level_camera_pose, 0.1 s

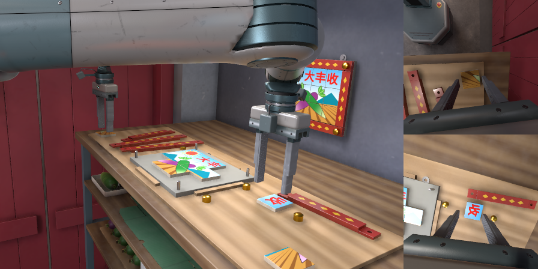R 172 288 740, 0 100 0, 62 1 -78, 68. L -352 308 1294, 0 100 0, -61 0 79, 68. Base. Camera 350, 1 24 97, 100 -4 0
R543572435500600500562501422068 L412577573500600500439500579068 B500500500

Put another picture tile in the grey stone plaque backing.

R545576434500600500558500418068
